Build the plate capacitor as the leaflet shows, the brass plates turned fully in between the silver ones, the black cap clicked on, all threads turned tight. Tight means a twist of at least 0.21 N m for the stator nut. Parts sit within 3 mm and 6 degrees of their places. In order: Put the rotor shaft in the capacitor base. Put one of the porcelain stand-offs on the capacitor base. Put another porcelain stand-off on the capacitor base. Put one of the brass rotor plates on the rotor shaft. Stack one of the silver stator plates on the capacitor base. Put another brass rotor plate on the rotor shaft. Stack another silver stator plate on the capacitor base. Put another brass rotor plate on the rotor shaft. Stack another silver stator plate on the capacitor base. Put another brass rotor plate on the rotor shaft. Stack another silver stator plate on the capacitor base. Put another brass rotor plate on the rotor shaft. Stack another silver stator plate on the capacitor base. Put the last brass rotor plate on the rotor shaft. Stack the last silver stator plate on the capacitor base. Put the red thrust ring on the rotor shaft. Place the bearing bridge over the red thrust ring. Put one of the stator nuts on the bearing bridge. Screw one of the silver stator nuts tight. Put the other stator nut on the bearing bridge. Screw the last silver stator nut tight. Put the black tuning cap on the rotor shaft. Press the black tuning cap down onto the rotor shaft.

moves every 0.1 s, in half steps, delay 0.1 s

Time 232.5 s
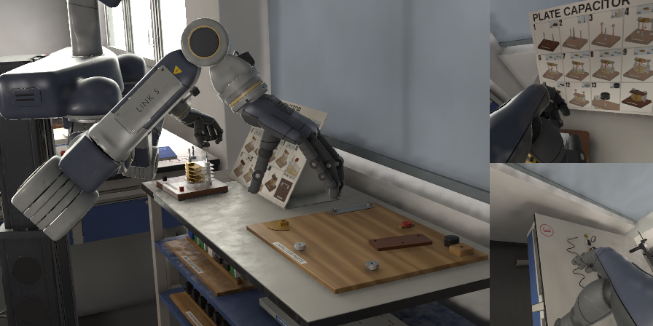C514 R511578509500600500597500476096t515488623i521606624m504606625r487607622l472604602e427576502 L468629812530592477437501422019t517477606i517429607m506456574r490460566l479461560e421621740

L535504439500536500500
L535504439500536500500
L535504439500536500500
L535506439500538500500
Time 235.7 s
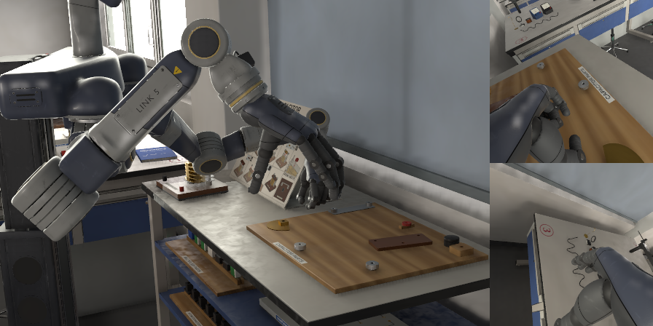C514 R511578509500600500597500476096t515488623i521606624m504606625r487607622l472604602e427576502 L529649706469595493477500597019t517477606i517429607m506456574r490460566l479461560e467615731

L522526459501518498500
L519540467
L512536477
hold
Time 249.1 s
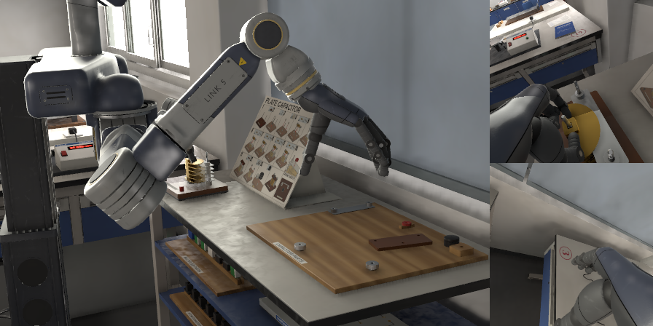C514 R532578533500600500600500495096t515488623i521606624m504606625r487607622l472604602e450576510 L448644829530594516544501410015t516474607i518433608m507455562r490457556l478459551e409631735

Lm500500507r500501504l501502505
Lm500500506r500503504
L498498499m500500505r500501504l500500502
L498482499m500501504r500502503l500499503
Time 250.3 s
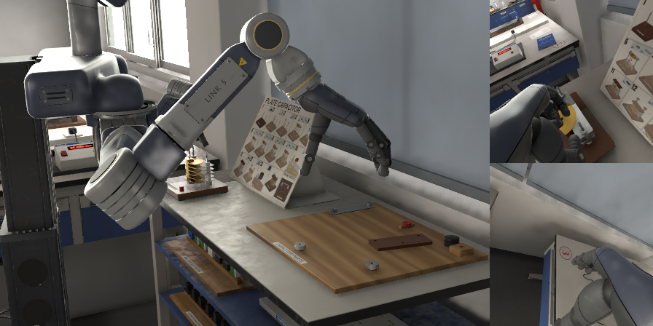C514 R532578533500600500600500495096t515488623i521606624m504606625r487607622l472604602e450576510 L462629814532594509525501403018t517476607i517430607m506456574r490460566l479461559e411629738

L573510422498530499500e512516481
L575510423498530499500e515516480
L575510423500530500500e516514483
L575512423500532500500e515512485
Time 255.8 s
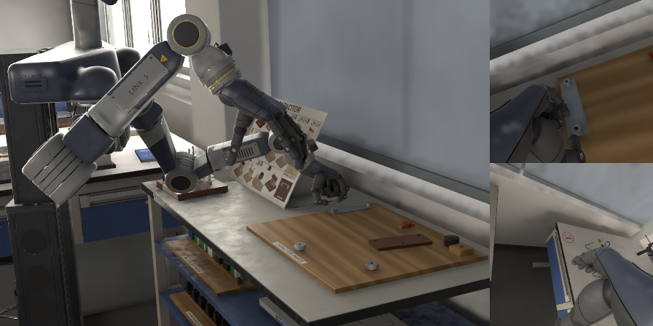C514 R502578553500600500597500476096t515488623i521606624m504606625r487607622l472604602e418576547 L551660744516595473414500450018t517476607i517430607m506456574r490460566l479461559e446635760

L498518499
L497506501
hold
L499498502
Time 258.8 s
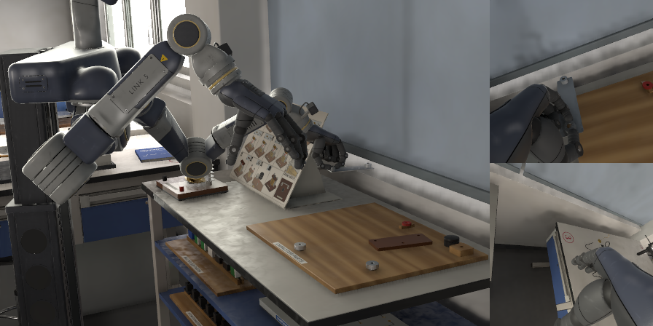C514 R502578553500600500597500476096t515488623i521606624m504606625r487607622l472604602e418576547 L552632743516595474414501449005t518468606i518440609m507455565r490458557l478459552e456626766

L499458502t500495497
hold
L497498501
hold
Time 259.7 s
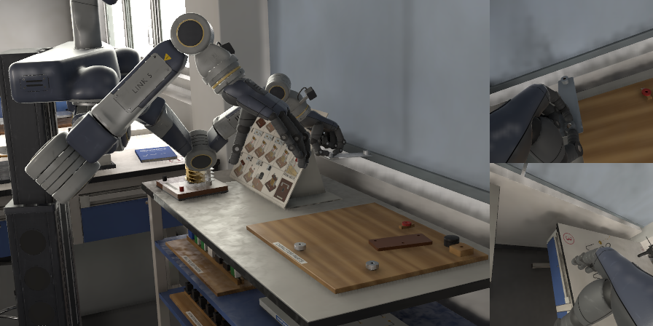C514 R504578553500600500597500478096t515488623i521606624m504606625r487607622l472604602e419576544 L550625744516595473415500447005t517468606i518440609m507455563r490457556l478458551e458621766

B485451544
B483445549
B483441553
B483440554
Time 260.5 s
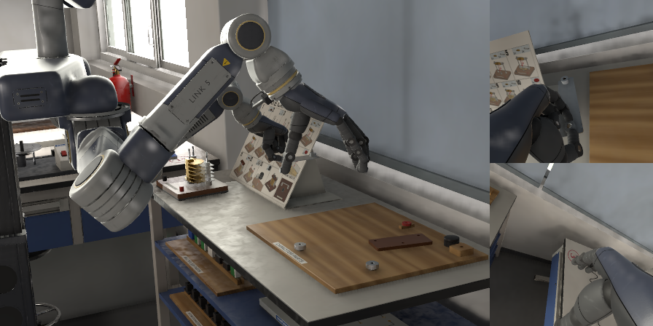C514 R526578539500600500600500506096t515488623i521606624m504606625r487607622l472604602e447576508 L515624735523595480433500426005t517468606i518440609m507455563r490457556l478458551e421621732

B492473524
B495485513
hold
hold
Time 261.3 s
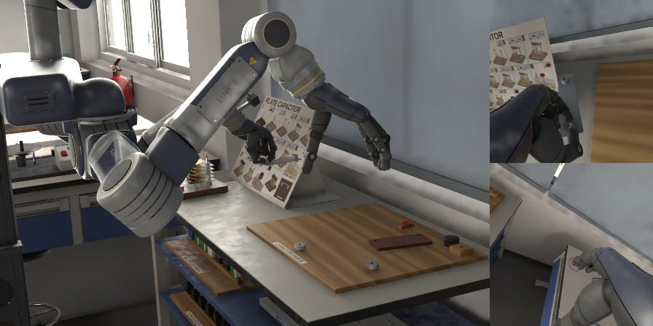C514 R532578538500600500599500514096t515488623i521606624m504606625r487607622l472604602e457576500 L506625732525595481439500420005t517468606i518440609m507455563r490457556l478458551e413621720

hold
hold
hold
L485500524500490500500
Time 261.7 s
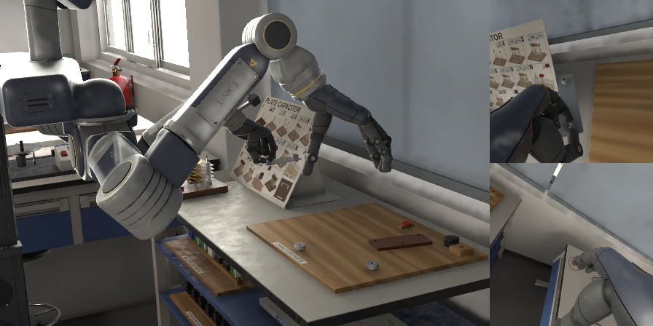C514 R532578537500600500599500514096t515488623i521606624m504606625r487607622l472604602e456576499 L507624732525595481439500421005t517468606i518440609m507455563r490457556l478458551e413621720

L472498549500480500500
L460498568500472500500
L455500579501468498500
L452500586501464498500e478498510
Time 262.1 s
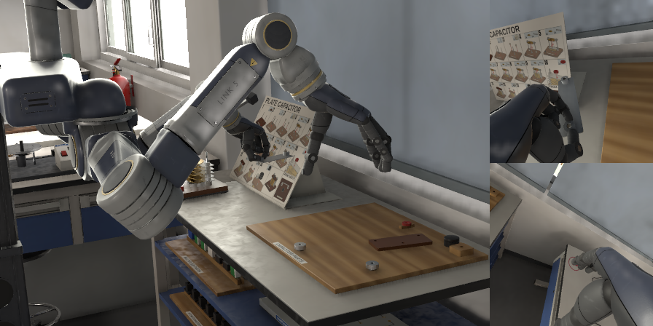C514 R532578537500600500599500514096t515488623i521606624m504606625r487607622l472604602e456576499 L502624741527595485450500413005t517468606i518440609m507455563r490457556l478458551e411622721

L452500586500464500500e482492512
L455500585500464500500e486492512
L455498585501464498500t501495498i502509495e491490511
L453498584500464500500e493490510
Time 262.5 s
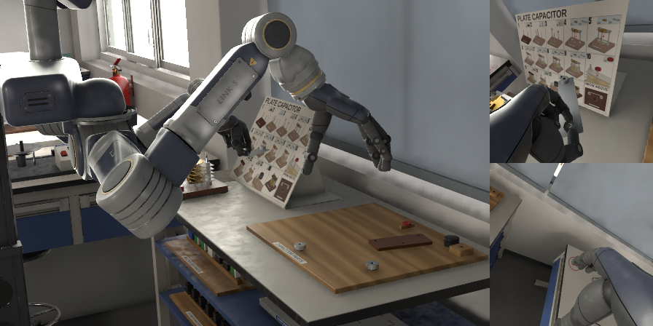C514 R532578537500600500599500514096t515488623i521606624m504606625r487607622l472604602e456576499 L492625760531595492475500403005t517468606i518440609m507455563r490457556l478458551e406621723

L453500584500464500500e495486511
L453500584500464500500e496484514
L455498585503464499500e500480515
L455498583503464499500t500494497
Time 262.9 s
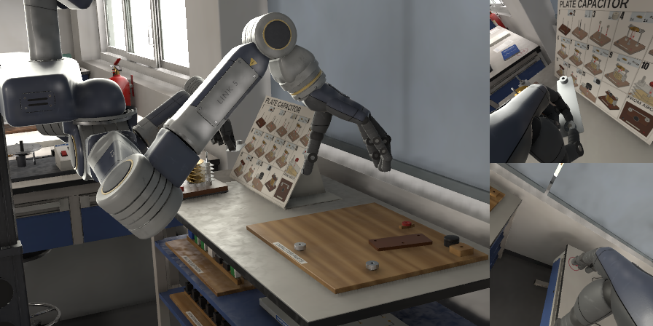C514 R532578537500600500599500514096t515488623i521606624m504606625r487607622l472604602e456576499 L483625779532595500502500400005t518468607i518440609m507455563r490457556l478458551e405618726

L454500582500464500500
L453500584500464500500
L455500583503464499500i502510494
L459500574503464499500
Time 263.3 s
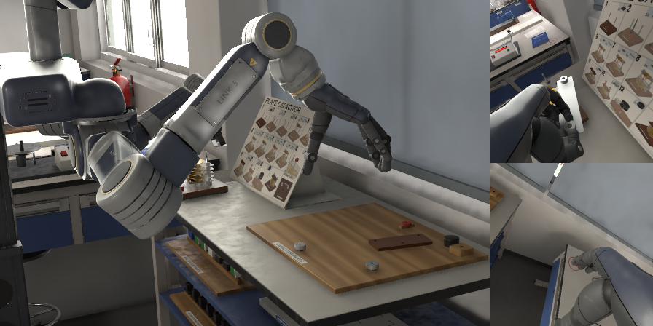C514 R532578537500600500599500514096t515488623i521606624m504606625r487607622l472604602e456576499 L473625799531595509529499404005t518468607i518440609m507455563r490457556l478458551e406612729

L463502565502466501500e516460518
L468506558502468501500
L471512551503474499500
L478526541503484499500
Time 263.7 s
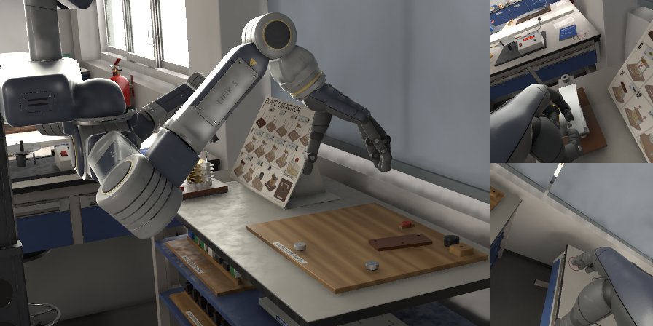C514 R532578537500600500599500514096t515488623i521606624m504606625r487607622l472604602e456576499 L465626814528595517553500415005t518468607i519441608m507455563r490457556l478458551e410604732

L483534530
L489524515
L494508504
hold
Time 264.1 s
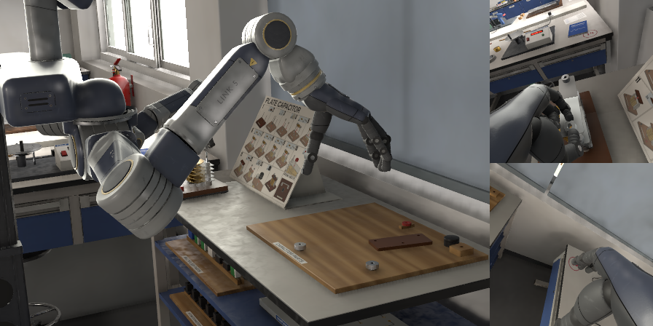C514 R532578537500600500599500514096t515488623i521606624m504606625r487607622l472604602e456576499 L462632821527594520559500419005t518468607i519441608m507455563r490457556l478458551e411603733

hold
hold
hold
L499498497
L500498496
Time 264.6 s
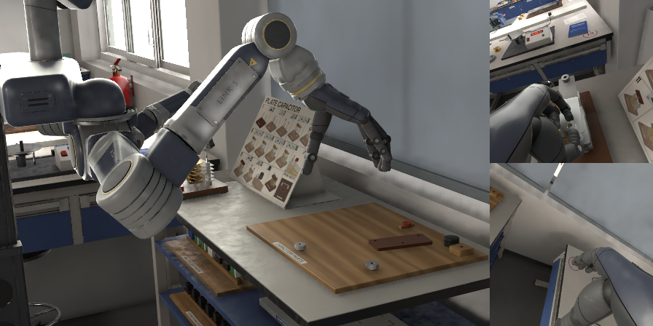C514 R532578537500600500599500514096t515488623i521606624m504606625r487607622l472604602e456576499 L462632821527594520559501419005t518468607i519441608m507455563r490457556l478458551e411603733

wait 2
L498498499
hold
L498500499
L498502499497496501500
L498504499
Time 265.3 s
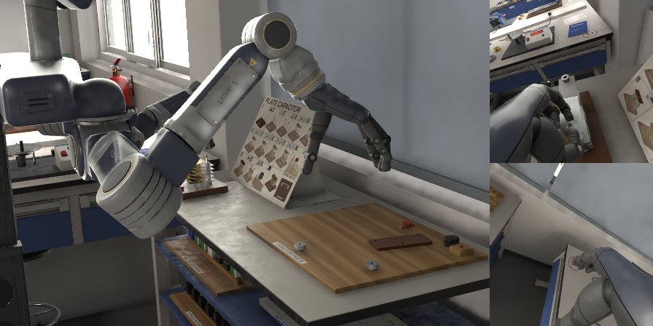C514 R532578537500600500599500514096t515488623i521606624m504606625r487607622l472604602e456576499 L462632821527594520559501419005t518468607i519441608m507455563r490457556l478458551e411603733

L499502497499496502500
L497504497
L498506499
L498510499
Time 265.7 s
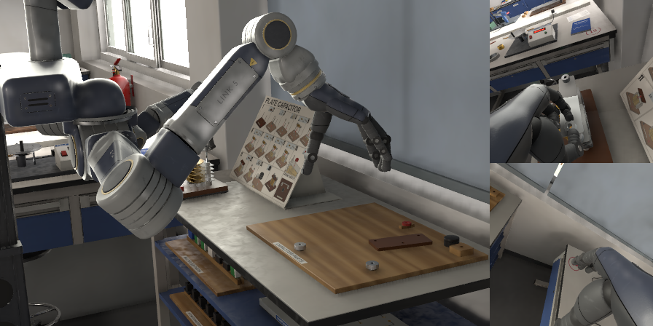C514 R532578537500600500599500514096t515488623i521606624m504606625r487607622l472604602e456576499 L462633821525595519561500421005t518468607i519441608m507455563r490457556l478458551e413602733

L498512499
L498508499
hold
hold
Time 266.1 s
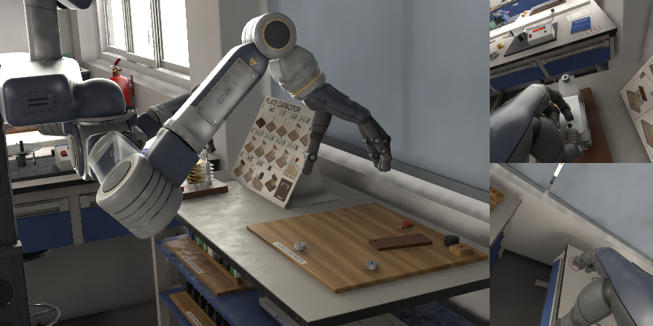C514 R532578537500600500599500514096t515488623i521606624m504606625r487607622l472604602e456576499 L462635821525595519561500421005t518468607i519441608m507455563r490457556l478458551e413603732

hold
L496508498
L496516498501500498500
L496522498503500499500
L498524499504500502500
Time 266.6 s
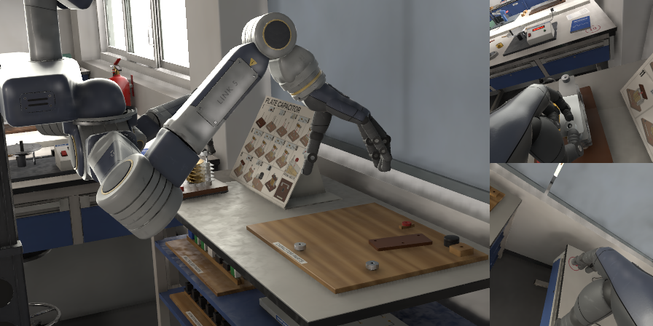C514 R532578537500600500599500514096t515488623i521606624m504606625r487607622l472604602e456576499 L462637821525595520561500421005t518468607i519441608m507455563r490457556l478458551e412604732

L498522499
L499516497
L499508497
hold
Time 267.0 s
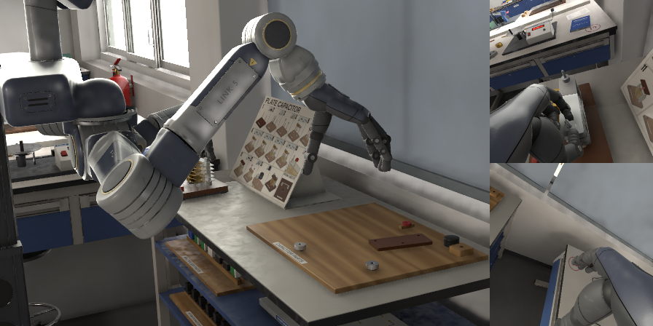C514 R532578537500600500599500514096t515488623i521606624m504606625r487607622l472604602e456576499 L462642821525595521561502421005t518468607i519441608m507455563r490457556l478458551e412606731

hold
Lt500496498i500506497
L498498499t500499499i500502499
Lt500501500i500499500
Lt500503500i500498500
Lt500504500i500497499
Lt500505501i500496499
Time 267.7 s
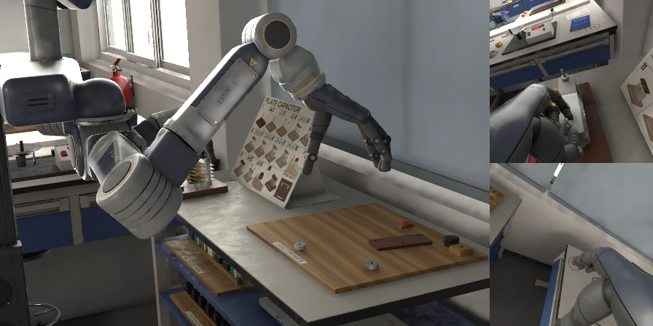C514 R532578537500600500599500514096t515488623i521606624m504606625r487607622l472604602e456576499 L462643821525595521561502421007t518469607i519439609m507455563r490457556l478458551e412606731

Lt499508500i499490500m500501505r500500503l500502503
Lt499506500i498491500m500502507r500501504l500501503
Lt499503499i498494500m500502507r500502507l500501504
Lm500500506
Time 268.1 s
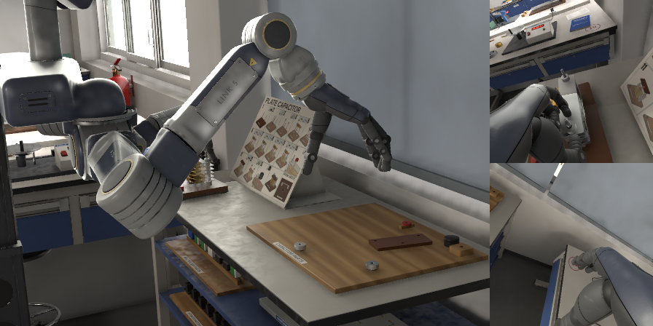C514 R532578537500600500599500514096t515488623i521606624m504606625r487607622l472604602e456576499 L462643821525595521561502421019t517477607i518430608m507456568r490458559l478459554e412606731

Lr500499503l501502504
Lr500500502
L498492499r500500502l501501503
L498468499m500500501
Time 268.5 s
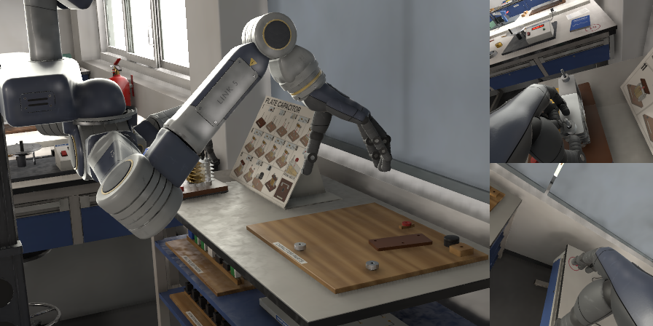C514 R532578537500600500599500514096t515488623i521606624m504606625r487607622l472604602e456576499 L462643821525595521561502421020t517478606i517428608m507457573r490459564l479461558e412606731

L500444496r500501501
L516436474500504500500
L536442452497508501500
L555468434496514505500e513500495
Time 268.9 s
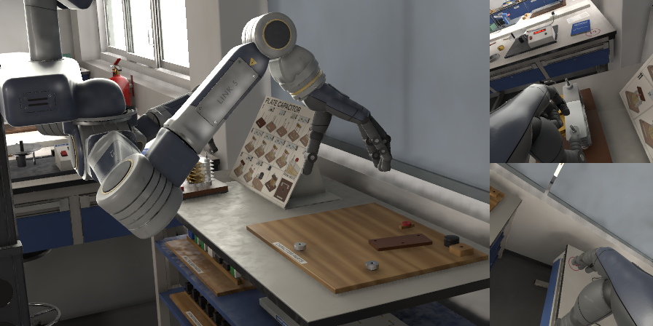C514 R532578537500600500599500514096t515488623i521606624m504606625r487607622l472604602e456576499 L463633819525595521560502420020t517478606i517428608m507457574r490460566l479461559e413604732

L564492423495518507500
L566508417495518507500
L566512417496518505500
L564516419496518505500
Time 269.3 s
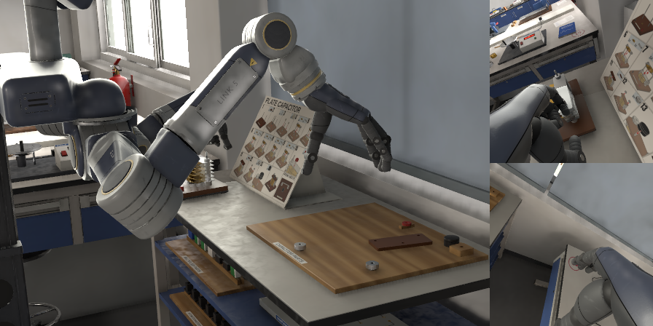C514 R532578537500600500599500514096t515488623i521606624m504606625r487607622l472604602e457576499 L477630803523596515550502414020t517478606i517428608m507457574r490460566l479461559e416606729

L564520419496518505500
L565522421495518507500e529508478
L565524421495518507500e531504479
L562530422498516506500e532506477
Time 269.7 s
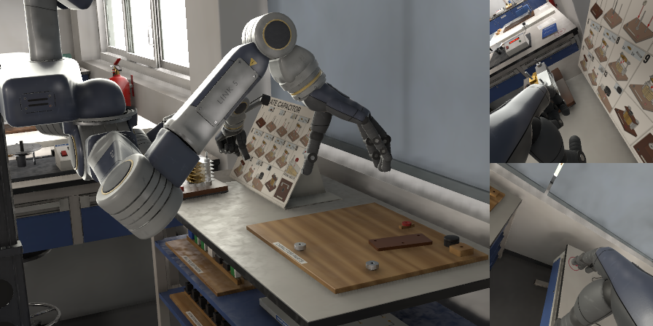C514 R532578537500600500599500514096t515488623i521606624m504606625r487607622l472604602e456576499 L491634785521597510538501407020t517478606i517428608m507457574r490460566l479461559e422610724

L562534422498516506500
L561536424496518505500
L561536424498518506500
L558542427498518506500
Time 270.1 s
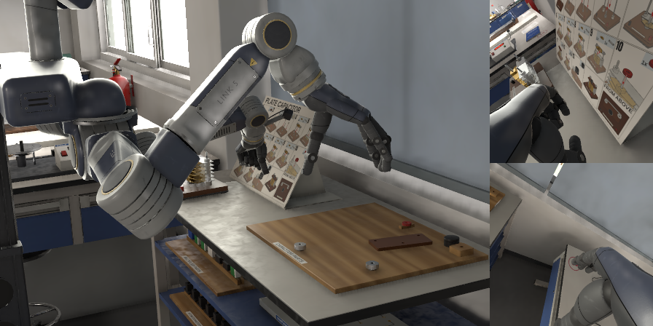C514 R532578537500600500599500514096t515488623i521606624m504606625r487607622l472604602e456576499 L505641767517598505525500403020t517478606i517428608m507457574r490460566l479461559e429612718

L553548433498518506500
L538552451498512504500
L522548470
L508528486
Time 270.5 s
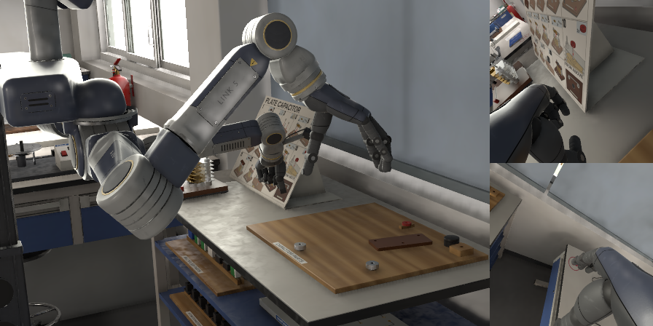C514 R533578537500600500599500514096t515488623i521606624m504606625r487607622l472604602e456576499 L517652753513599502514500401020t517478606i517428608m507457574r490460566l479461559e436613711

L499508497
hold
hold
hold
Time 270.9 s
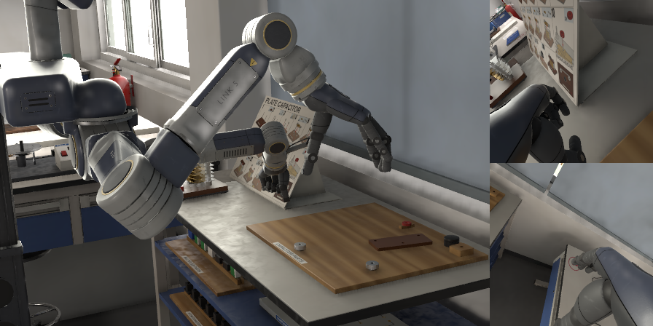C514 R532578537500600500599500514096t515488623i521606624m504606625r487607622l472604602e456576499 L518656751513599502514500401020t517478606i517428608m507457574r490460566l479461559e437614710

hold
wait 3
B502500496
B509502484
L499500502 B518503468
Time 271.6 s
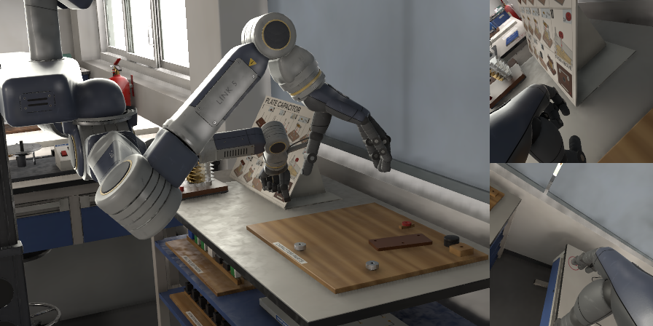C514 R532578536500600500599500513096t515488623i521606624m504606625r487607622l472604602e456576499 L520655750514599502513500401020t517478606i517428608m507457574r490460566l479461559e437614710

B527504453
B533505442
B537505434
B538505432
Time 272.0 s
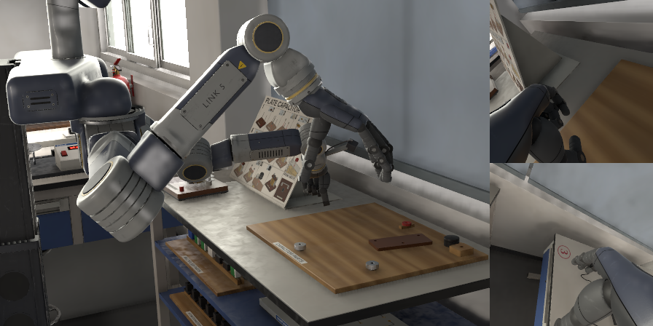C514 R530578522500600500600500498096t515488623i521606624m504606625r487607622l472604602e451576497 L551656736514599499497500400020t517478606i517428608m507457574r490460566l479461559e460614708

B536505436
B532504444
B525503455
B516503470
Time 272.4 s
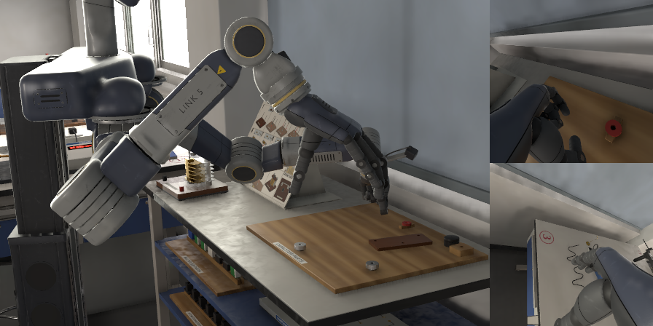C514 R525578505500600500598500480096t515488623i521606624m504606625r487607622l472604602e441576496 L585656712513599497479500402020t517478606i517428608m507457574r490460566l479461559e491614701

B507501487
hold
hold
hold
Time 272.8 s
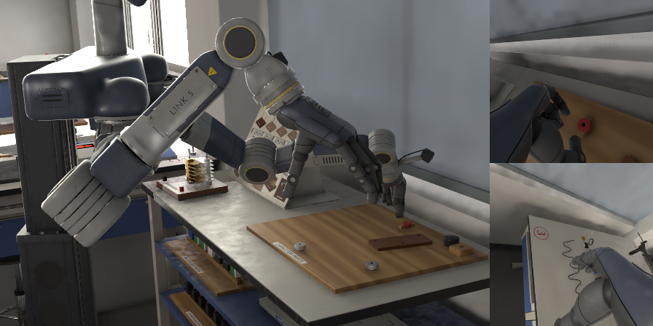C514 R523578502500600500597500476096t515488623i521606624m504606625r487607622l472604602e438576495 L590655706513599497476500403020t517478606i517428608m507457574r490460566l479461559e499614698

hold
hold
hold
hold
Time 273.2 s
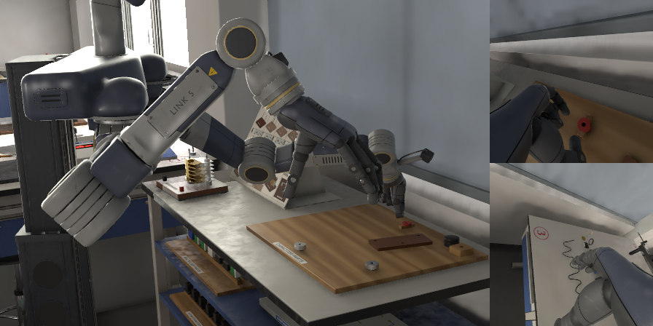C514 R523578502500600500597500476096t515488623i521606624m504606625r487607622l472604602e439576495 L590656706513599497476500403020t517478606i517428608m507457574r490460566l479461559e499614698

hold
hold
L508512501
L519528502
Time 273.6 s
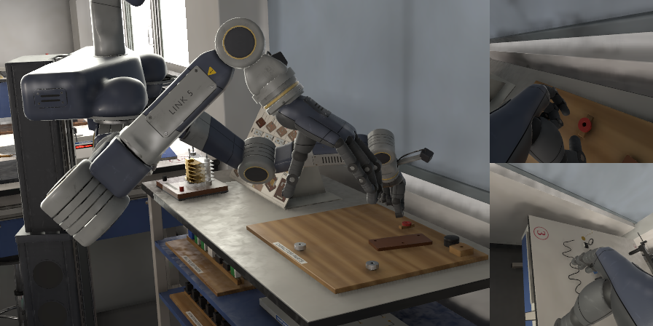C514 R523578502500600500597500476096t515488623i521606624m504606625r487607622l472604602e439576495 L590656706513599497476500403020t517478606i517428608m507457574r490460566l479461559e499614698

L516534503500498500500
L506532502
L499518502
hold
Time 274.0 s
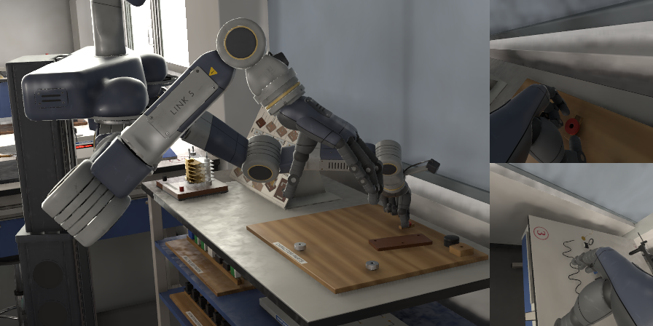C514 R523578502500600500597500476096t515488623i521606624m504606625r487607622l472604602e439576495 L594663706513599497476500403020t517478606i517428608m507457574r490460566l479461559e502612694

hold
hold
Lt500496500i500504500
Lt501495500i501505500
Li501505500
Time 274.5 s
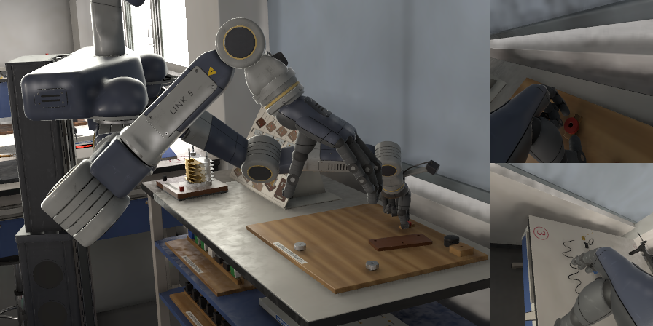C514 R523578502500600500597500476096t515488623i521606624m504606625r487607622l472604602e439576495 L594663706513599497476500403019t517477606i517429608m507457574r490460566l479461559e502612694

Li501505500
Lt500499500i500505500
Lt500499500i500505500
Lt500497500i501505500
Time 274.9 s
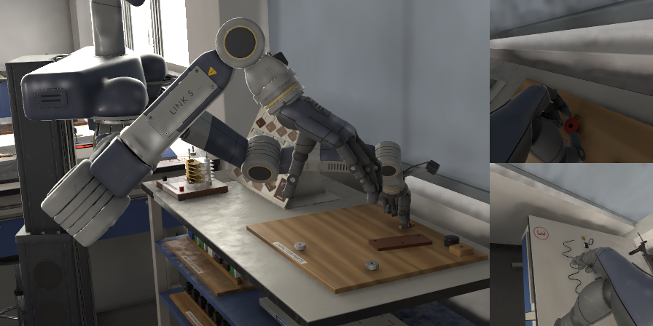C514 R523578502500600500597500476096t515488623i521606624m504606625r487607622l472604602e439576495 L594663706513599497476500403011t518473606i518436608m507457574r490460566l479461559e502612694

Lt500500499i500501499
Lt500498499i501503498m500500498r500500498l500500499
Lt500496498i500504497m500500497r500500497l500500497
Lm500500497l501500497
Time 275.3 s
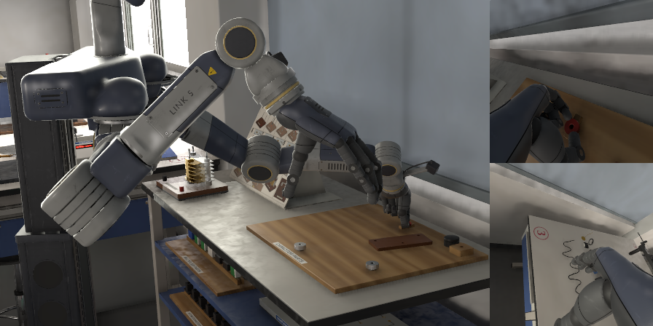C514 R523578502500600500597500476096t515488623i521606624m504606625r487607622l472604602e439576495 L594663706513599497476500403010t518472606i518438608m507456573r490460565l479461559e502612694

Lt500496499i501506498m500500497r500500497
Lm500500497r500500497l501499498
Lm500500497l500500498
Lm500500497r500500497l500500498
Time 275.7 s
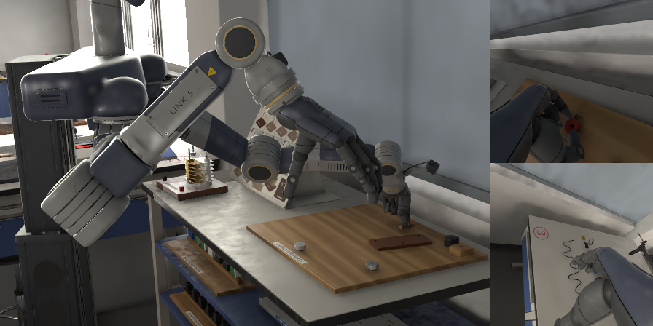C514 R523578502500600500597500476096t515488623i521606624m504606625r487607622l472604602e439576495 L594663706513599497476500403009t518471607i518437608m507456569r490460561l479460555e502612694

L497496501m500500497l500500498
L497472501m500500497r500499497l500499498
L499442502
L499412502m500499497l500499498
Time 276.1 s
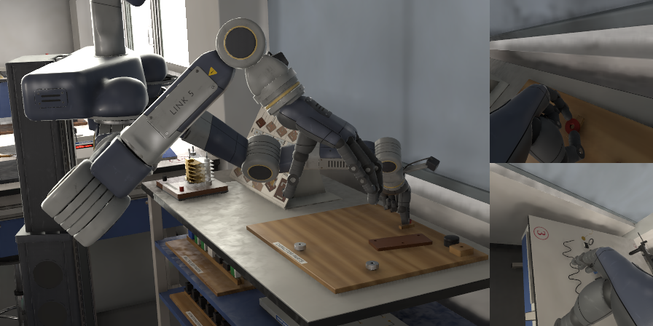C514 R523578502500600500597500476096t515488623i521606624m504606625r487607622l472604602e439576495 L594659706513599497476500403009t518471607i518437608m507456565r491460558l479460553e502612695

L497396503r499499499
L497392503
L497396501
L497410501r500499499l500499499e518456508
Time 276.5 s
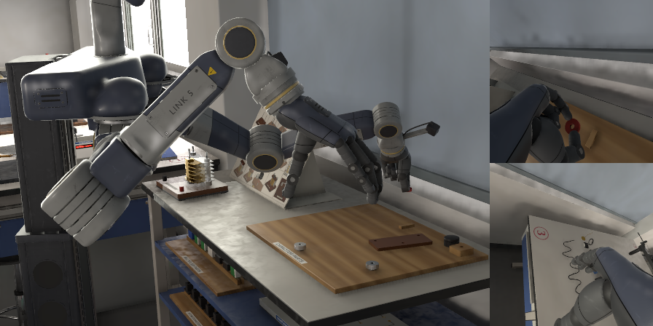C514 R523578502500600500597500476096t515488623i521606624m504606625r487607622l472604602e439576495 L594637706514599497476500403010t518471607i518437608m507455563r490459557l478459551e504606697

L497430501
L499460502
hold
hold
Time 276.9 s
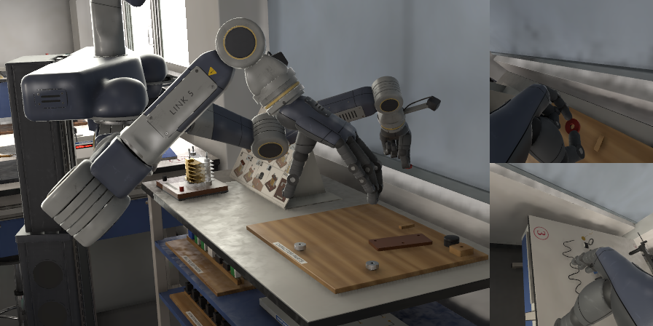C514 R523578502500600500597500476096t515488623i521606624m504606625r487607622l472604602e439576495 L594625706513599497476500403010t518471607i518437608m507455563r490458556l478458550e507599698

hold
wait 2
B498499504
B491498516
L495498502 B482496532
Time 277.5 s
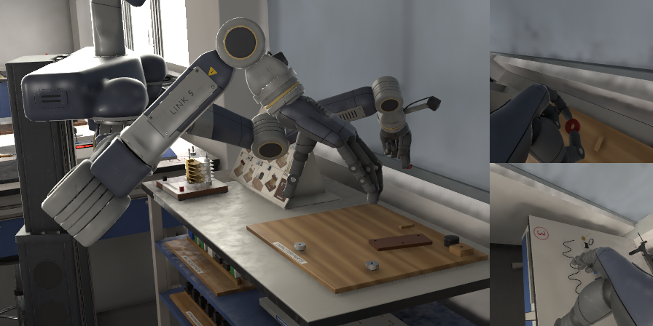C514 R524578502500600500597500476096t515488623i521606624m504606625r487607622l472604602e439576495 L593625706513599497477500403010t518471607i518437608m507455563r490458556l478458550e506599698

B474494547
B468491558
B464490565
B463490567
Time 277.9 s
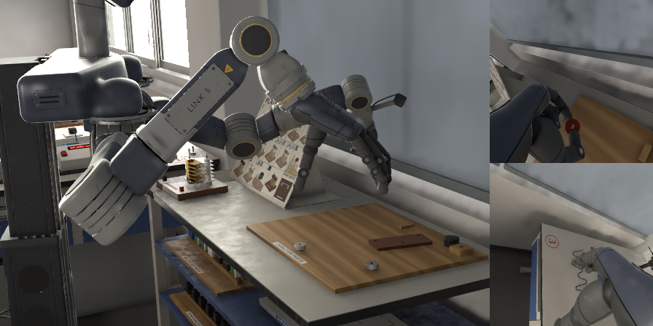C514 R528578514500600500599500489096t515488623i521606624m504606625r487607622l472604602e445576496 L570625726513599499490500401010t518471607i518437608m507455563r490458556l478458550e485599706

B464491564
B469491557
B476493545
B484496530
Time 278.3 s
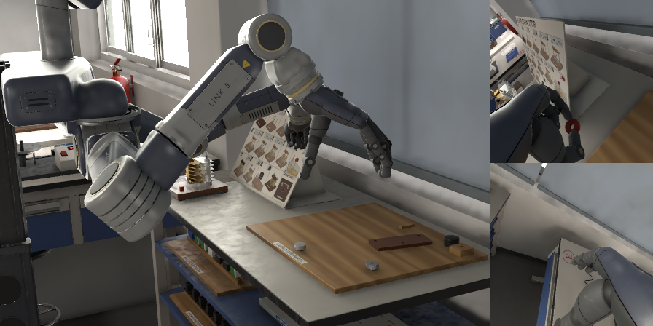C514 R531578531500600500600500509096t515488623i521606624m504606625r487607622l472604602e454576498 L532625747514599501509500400010t518471607i518437608m507455563r490458556l478458550e453599712

B493499514
hold
hold
hold
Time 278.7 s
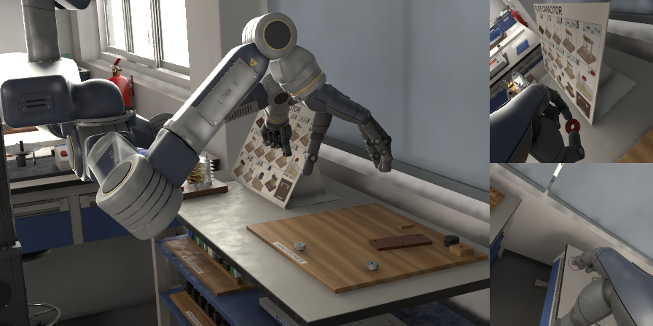C514 R533578537500600500599500514096t515488623i521606624m504606625r487607622l472604602e457576499 L521625752514599502515500401010t518471607i518437608m507455563r490458556l478458550e444599712

hold
hold
hold
hold
